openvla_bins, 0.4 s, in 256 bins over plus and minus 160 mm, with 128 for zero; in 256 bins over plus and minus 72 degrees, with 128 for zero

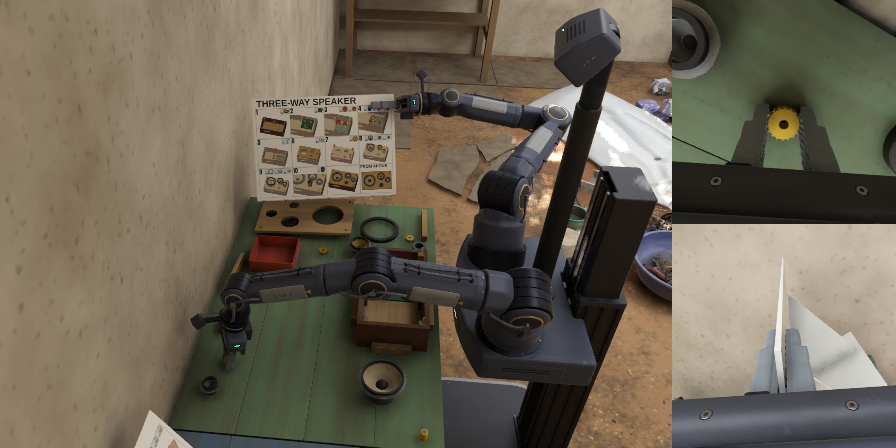R 116 -354 1824, -100 4 -6, -7 -14 99, 3. L -266 333 1510, -20 81 55, -29 -59 76, 24. Base. Camera 1209, 1 -79 -61

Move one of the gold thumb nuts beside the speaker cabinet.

128 128 128 128 128 128 0 183 124 126 128 120 122 0 128 128 128
